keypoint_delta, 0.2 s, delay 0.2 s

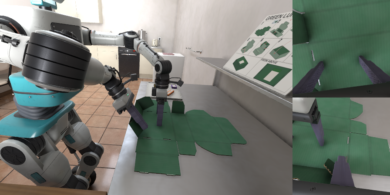R 8 350 517, 59 81 -4, -7 -1 -100, 0. L 84 383 646, 1 100 0, -6 0 -100, 105. Camera 398, 2 39 92, 100 -5 0

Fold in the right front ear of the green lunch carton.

R480517526501500504501500495 L498513500498500497498500506
